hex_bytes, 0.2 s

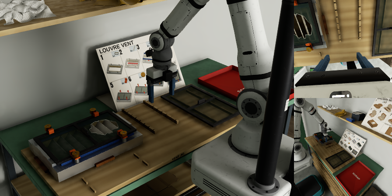R 47 687 1285, 0 100 1, 81 0 59, 88. Camera 886, -1 48 88, 100 1 0

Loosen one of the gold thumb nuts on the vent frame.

81157D83C80680087886A
